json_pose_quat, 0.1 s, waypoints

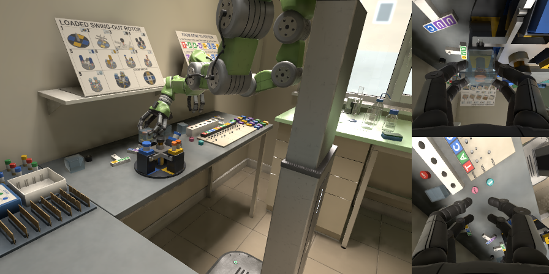R 522 -207 186, -2 1 -100, -86 50 2, 28, tips 19 -22 146, 18 22 147, -18 22 147, -18 -21 147. L 531 113 134, 0 65 -76, -100 0 1, 40, tips 18 28 146, 18 -28 146, -18 -28 146, -18 28 146. Base. Camera -255 838 527, 52 -78 -35, -82 -58 7
{"right": {"position": [0.522, -0.207, 0.186], "rotation": [0.003, 0.499, -0.867, -0.010], "gripper": 0.028, "thumb": [0.019, -0.022, 0.146], "index": [0.018, 0.022, 0.147], "middle": [-0.018, 0.022, 0.147], "ring": [-0.018, -0.021, 0.147]}, "left": {"position": [0.531, 0.113, 0.134], "rotation": [0.241, -0.662, 0.666, 0.245], "gripper": 0.040, "thumb": [0.018, 0.028, 0.146], "index": [0.018, -0.028, 0.146], "middle": [-0.018, -0.028, 0.146], "ring": [-0.018, 0.028, 0.146]}, "base": [0.000, 0.000, 0.000]}

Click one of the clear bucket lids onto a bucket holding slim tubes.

{"right": {"position": [0.522, -0.206, 0.186], "rotation": [0.004, 0.499, -0.867, -0.009], "gripper": 0.027, "index": [0.018, 0.021, 0.147], "middle": [-0.018, 0.021, 0.147], "ring": [-0.018, -0.022, 0.147]}, "left": {"position": [0.531, 0.113, 0.129], "rotation": [0.240, -0.665, 0.664, 0.243], "gripper": 0.025, "thumb": [0.018, 0.000, 0.135], "index": [0.018, 0.011, 0.129], "middle": [-0.018, 0.011, 0.128], "ring": [-0.018, -0.010, 0.129]}}
